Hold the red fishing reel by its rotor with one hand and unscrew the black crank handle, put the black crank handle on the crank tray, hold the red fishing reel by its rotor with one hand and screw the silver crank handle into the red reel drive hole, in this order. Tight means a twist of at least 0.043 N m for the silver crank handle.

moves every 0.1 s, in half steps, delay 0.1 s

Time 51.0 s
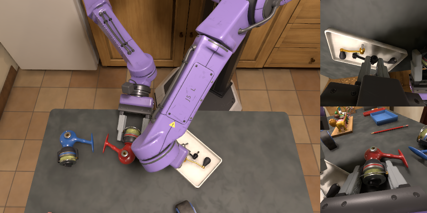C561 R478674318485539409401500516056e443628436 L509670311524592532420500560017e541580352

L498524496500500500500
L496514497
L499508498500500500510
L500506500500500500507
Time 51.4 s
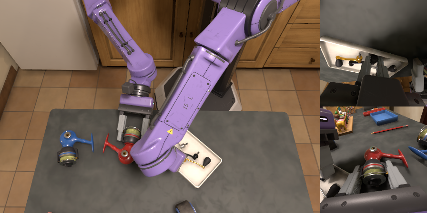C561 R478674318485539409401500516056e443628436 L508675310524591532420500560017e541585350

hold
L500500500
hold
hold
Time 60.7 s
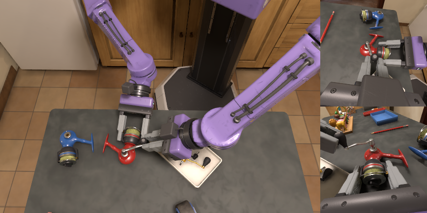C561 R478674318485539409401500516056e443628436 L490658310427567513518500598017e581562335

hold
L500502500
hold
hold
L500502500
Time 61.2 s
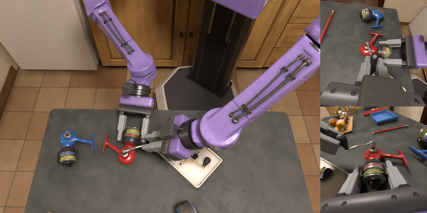C561 R478674318485539409401500516056e443628436 L490658310428568513518500598017e581562335

L500504500
L500504500
L501504497
L503504485
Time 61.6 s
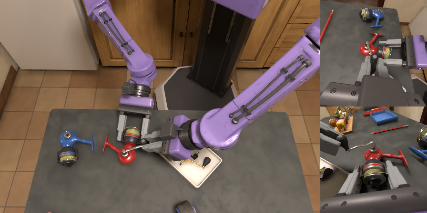C561 R478674318485539409401500516056e443628436 L490659310428568513518500598017e581563335

L504502469
L497502447
L485502433
L466502432
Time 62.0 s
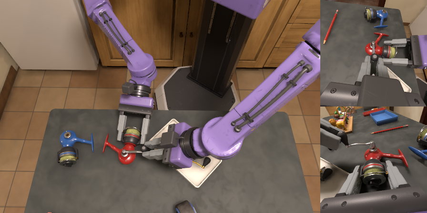C561 R478674318485539409401500516056e443628436 L490659304428568513518500598017e580564334

L449502439
L435502455
L426502471
L422502494e435534514
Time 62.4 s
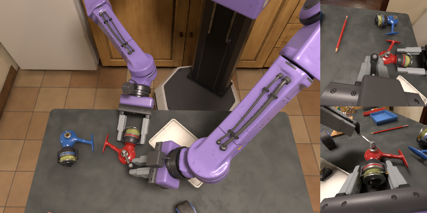C561 R478674318485539409401500516056e443628436 L481659294428568513518500598017e571572333

L422502512e440526518
L429502533e449512520
L438504549e461500521
L453504566
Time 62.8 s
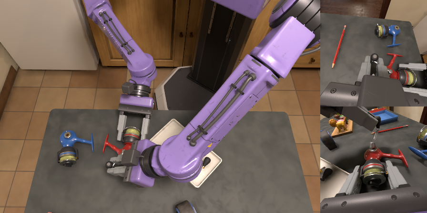C561 R478674318485539409401500516056e443628436 L468659296428568513517500598017e561577336

L471502574
L492502579
L512502578
L533502571
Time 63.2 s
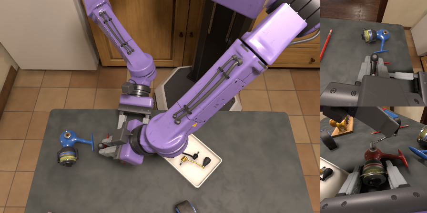C561 R478674318486539409401500516056e443628436 L463659309427568513517500598017e559573339

L551502561
L565502545
L574502529
L578502506e561480488
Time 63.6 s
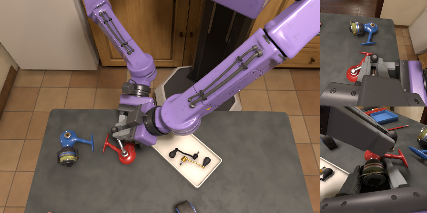C561 R478674318486539409401500516056e443628436 L472659320427568513517500598017e567566337

L578502488e556482491
L571502467e545488494
L561502452
L546502437
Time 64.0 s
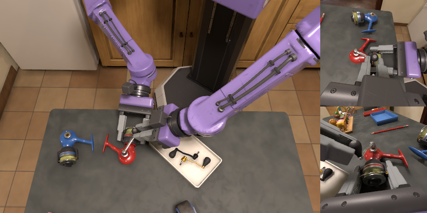C561 R478674318485539409401500516056e443628436 L485659317427568513518500598017e578563335

L530502428
L508502421
L489502420
L468502426
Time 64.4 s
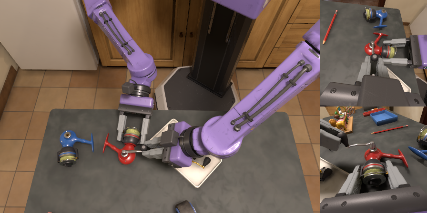C561 R478674318485539409401500516056e443628436 L490659306428568513518500598017e580564334

L451502438
L437502454
L427502473
L422502494
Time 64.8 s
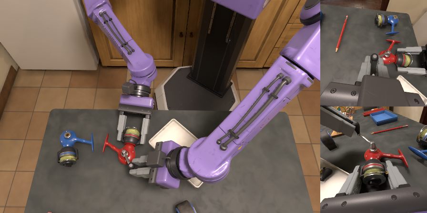C561 R478674318485539409401500516056e443628436 L481659294428568513518500598017e572572333

L421502513
L427502534e445514520
L438502549
L454502563
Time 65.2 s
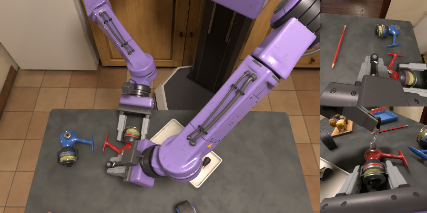C561 R478674318485539409401500516056e443628436 L467659296428568513517500598017e561577336

L470502572
L491502577
L512502578
L533502571
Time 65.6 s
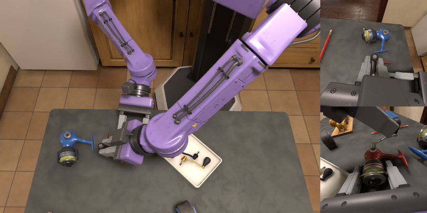C561 R478674318485539409401500516056e443628436 L463659308428568512517500598017e559573339

L548502561
L563502546
L572502530e563474487
L577502509e563480487
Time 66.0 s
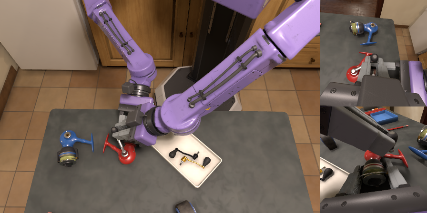C561 R478674318485539409401500516056e443628436 L472659320427568512517501598017e567566337

L578502488e558484490
L572502469e548490493
L562502451e536496495
L548502436e518502495
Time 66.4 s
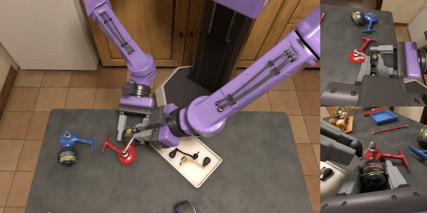C561 R478674318485539409401500516056e443628436 L485659317427568513518500598017e578563335

L531502427e500508496
L510502420
L490502421
L468502426
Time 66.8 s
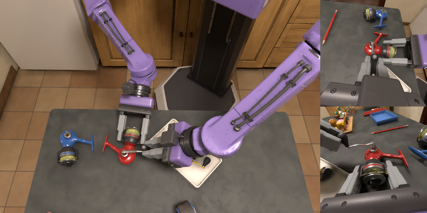C561 R478674318485539409401500516056e443628436 L490659305428568513518500598017e580564334

L451502438
L436502452
L428502470
L421502492
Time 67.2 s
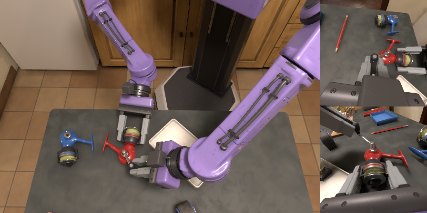C561 R478674318485539409401500516056e443628436 L481659294428568513518500598017e571571333

L420502511
L426502532
L438502546
L456502550
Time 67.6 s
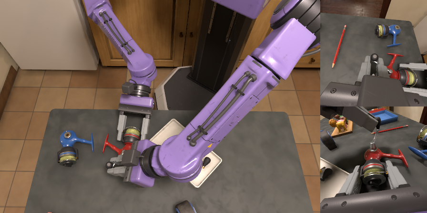C561 R478674318485539409401500516056e443628436 L468659296428568512517500598017e561577336

L474502545
L488502529
L496500514
hold
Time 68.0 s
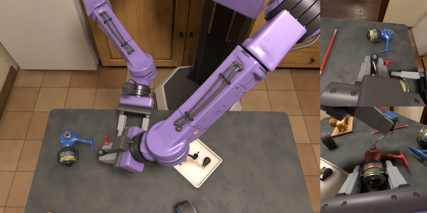C561 R478674318485539409401500516056e443628436 L463659303428568512517500598017e559575338

hold
hold
L499500514
L498500530e499482507
L505500552e506468508
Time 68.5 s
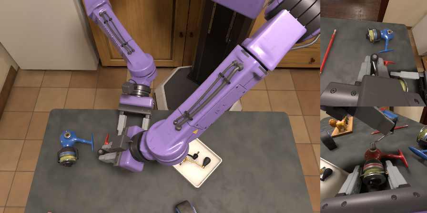C561 R478674318485539409401500516056e443628436 L463659304428568513518500598017e559575338

L514500565
L533500566
L547500559
L562500544
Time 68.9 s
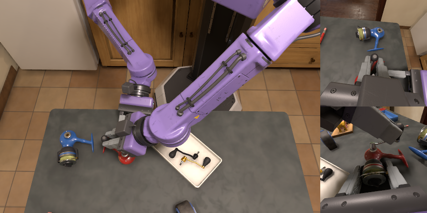C561 R478674318485539409401500516056e443628436 L465659314428568512517501599017e562569339

L570502529
L574502508
L574502490
L569502472
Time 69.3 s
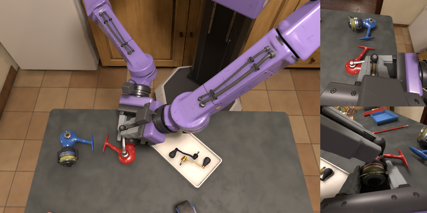C561 R478674318485539409401500516056e443628436 L475659320428568512517501599017e574564336

L561502457e532492497
L548502441
L533502430
L512502424
